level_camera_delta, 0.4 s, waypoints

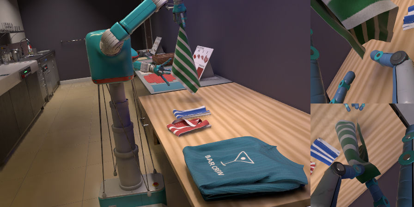R 160 47 1845, 5 99 15, 99 -7 14, 0, tips 0 -4 119, 83 0 119, 0 4 120, -79 0 121. L 71 363 1928, 84 17 -51, -52 -1 -86, 38, tips 0 26 123, 93 0 111, 0 -26 123, -93 0 111. Base. Camera 1357, -3 29 96, 99 11 0

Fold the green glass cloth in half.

R501501500t500520483i503500498m500469470r500500500 L517496489500501500498i503500497m500501500r497500498 B500500500
